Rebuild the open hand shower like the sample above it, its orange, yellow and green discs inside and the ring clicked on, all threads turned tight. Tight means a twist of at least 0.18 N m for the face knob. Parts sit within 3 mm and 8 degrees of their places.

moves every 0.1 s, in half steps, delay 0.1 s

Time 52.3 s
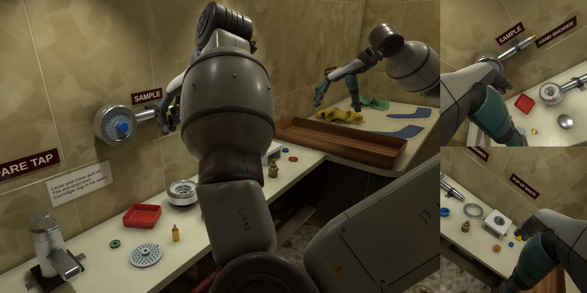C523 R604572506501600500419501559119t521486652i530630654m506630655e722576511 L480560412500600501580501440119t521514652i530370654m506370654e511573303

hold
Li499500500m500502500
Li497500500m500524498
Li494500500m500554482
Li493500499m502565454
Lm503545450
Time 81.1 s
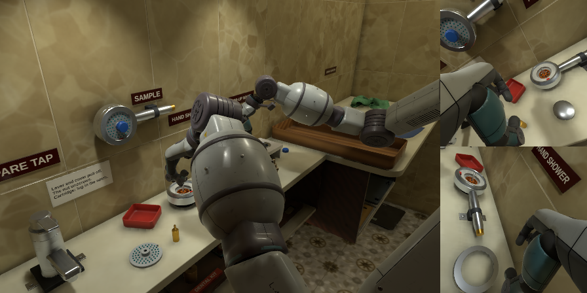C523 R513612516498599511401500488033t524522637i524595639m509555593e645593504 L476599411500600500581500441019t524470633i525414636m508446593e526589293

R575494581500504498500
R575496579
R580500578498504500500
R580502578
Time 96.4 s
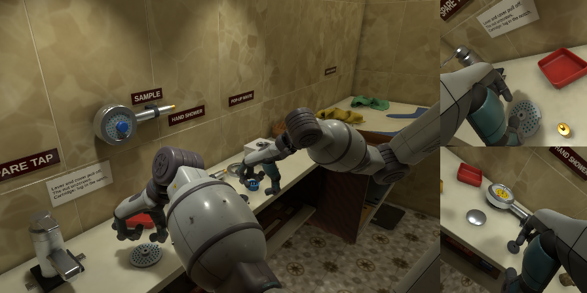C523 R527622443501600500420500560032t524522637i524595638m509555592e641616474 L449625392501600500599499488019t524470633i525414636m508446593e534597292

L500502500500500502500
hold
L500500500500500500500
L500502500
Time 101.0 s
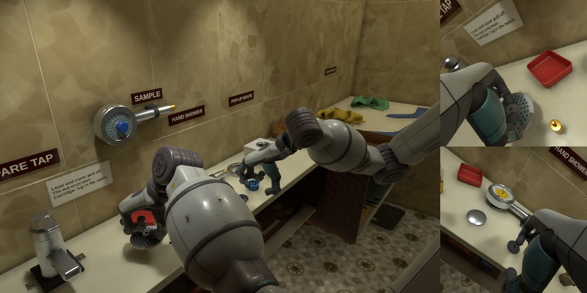C523 R527621442500600501420500560032t524522637i524595638m509555592e641616474 L449624397500600499596499471007t524463633i527425635m508445581e532595292

L506466553502538500500i501504499m500500499
L510476551502538500500t501495498i501504498m500500498
L514482554502538498500t501494498i501505498
L514484554502538498500i501506498
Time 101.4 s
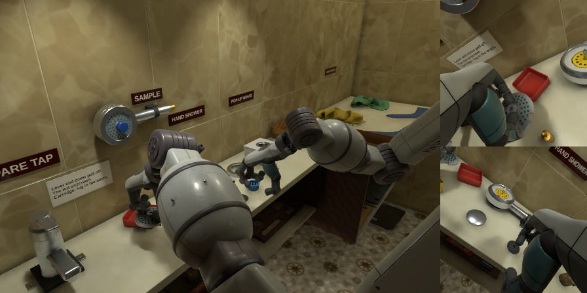C523 R527622443501600500420500560032t524522637i524595638m509555592e641616474 L451617408500600499585500447007t524462633i527426635m509445580e526591296

R500500500 L514486552500538498500m500499499
L514488552500538500500t501493497i501507497
L516490552502538500500
L514490552502538498500
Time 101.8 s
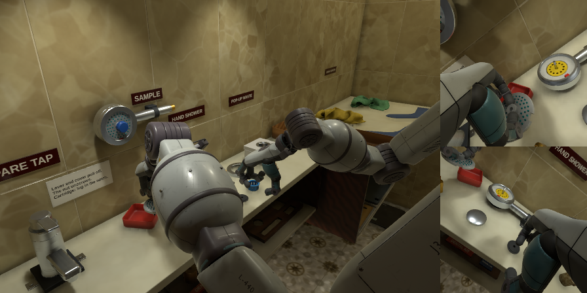C523 R527622442501600500420500560032t524522637i524595638m509555592e641616474 L454614418500600499567499426006t524462633i527426635m509444579e522588301

L516492552502538498500
L516492554500536498500
L518494554500536500500
L516494556500538500500
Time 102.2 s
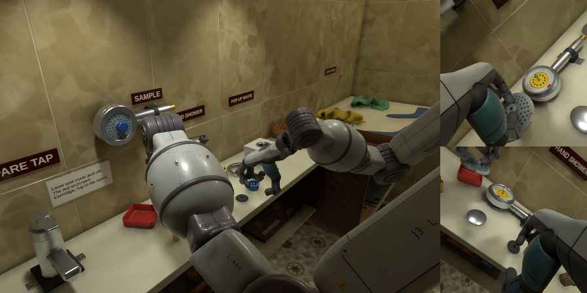C523 R527622442501600501420500560032t524522637i524595638m509555592e641616474 L458612429500600499545499411006t524462633i527426635m509444579e519587309

L517496558502538498500
L519498561502538498500
L519500565500536500500
L519504563500534500500
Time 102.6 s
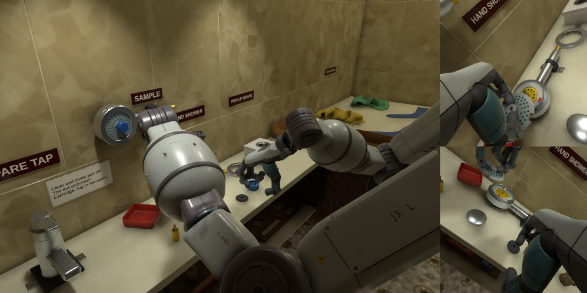C523 R527622442501600501420500560032t524522637i524595638m509555592e641616474 L461611441500600500520500402006t524462633i527426635m509444579e516585320

L519506559500530500500
L515512544500522500500
L507520525500514500500
L501518508502508498500t501494498i500506497
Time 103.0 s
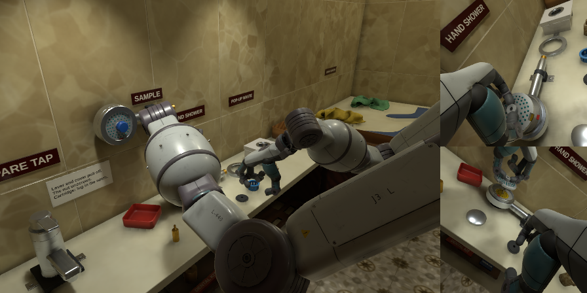C523 R527622443501600500420500560032t524522637i524595638m509555592e641616474 L465613453499600499499499400006t524462633i527426635m509444579e514584331

L500510500t501496499i500504498
Lt501497500i500503499m500501501
Lm500501502
hold
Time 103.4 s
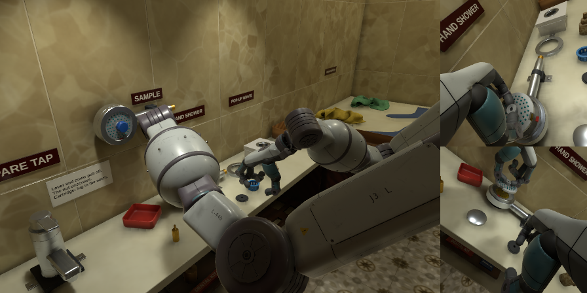C523 R527622442501600500420500560032t524522637i524595638m509555592e641616474 L465615454500600500495500400007t525462633i527426635m509444579e515585333

hold
L500502502500496502500
L500502504500494502500
L500502504500494500500
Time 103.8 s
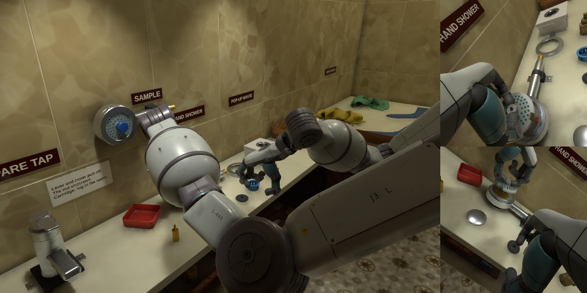C523 R527622443501600500420500560032t524522637i524595638m509555592e641616474 L465615454500600500496500400007t525462634i527426635m509445581e515585333

L500502504500494500500
L500506502
L500508502
L500508500
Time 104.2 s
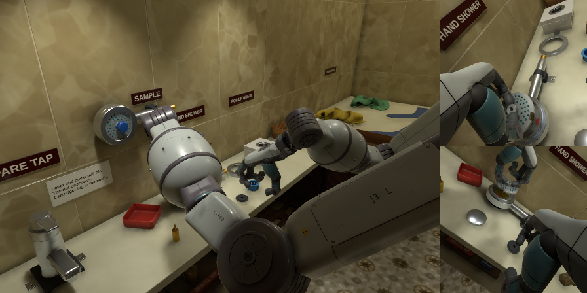C523 R527622443501600500420500560032t524522637i524595638m509555592e641616474 L465616455500600500500500400007t525462634i527426635m509445581e515585333

L500510500
L500512500
L500512500
L500514500
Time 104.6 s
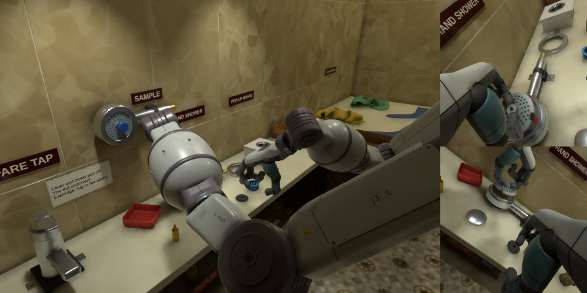C523 R527622442501600500420500560032t524522637i524595638m509555592e641616474 L465618455499600500500500400007t525462634i527426635m509445581e516586333

L500514500
L500516500
L500514500
L502512500
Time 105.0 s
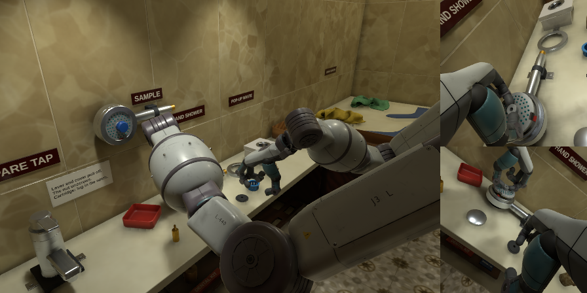C523 R527622442501600500420500560032t524522637i524595638m509555592e641616474 L465621455500600500500500400007t525462634i527426635m509445581e516587333

L502508500
L500506500
L500506500
L500506500
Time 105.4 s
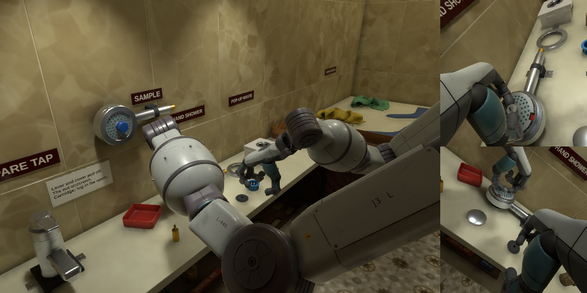C523 R527622442501600500420500560032t524522637i524595638m509555592e641616474 L465623455499600500500500400007t525462634i527426635m509445581e517588333

hold
hold
L500500500
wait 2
R498492514t500503497i501496497 Lt500498499i500502499
